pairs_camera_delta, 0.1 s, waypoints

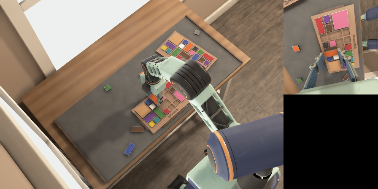R 56 12 1645, 6 43 90, 68 65 -35, 53. Base. Camera 1547, -7 -43 -90

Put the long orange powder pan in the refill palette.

position x=+4 y=+2 z=+3 rotation rx=+0.0 ry=+0.9 rz=+0.9 grip=-6 | base forward=+1 left=-1 turn_left=+0.0
